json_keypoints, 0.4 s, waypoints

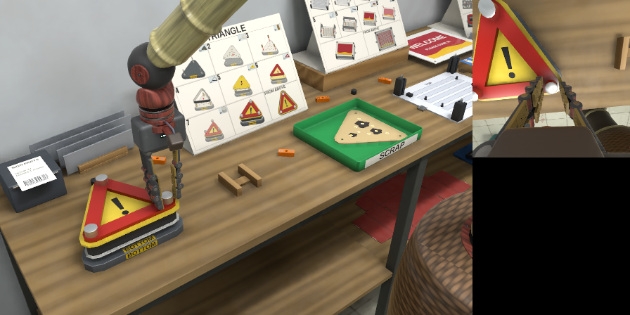R 583 332 99, 0 0 -100, -9 -100 0, 33. Base. Camera -140 688 709, 67 -50 -55, -60 -80 -1
{"arm": {"points": [583.3, 332.3, 218.9, 585.2, 358.6, 98.9, 580.6, 306.0, 98.9]}, "base": [0.0, 0.0, 0.000]}

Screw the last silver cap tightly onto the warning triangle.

{"arm": {"points": [584.7, 332.9, 218.3, 563.8, 350.5, 98.5, 603.1, 315.2, 98.1]}, "base": [0.1, 0.1, 0.000]}
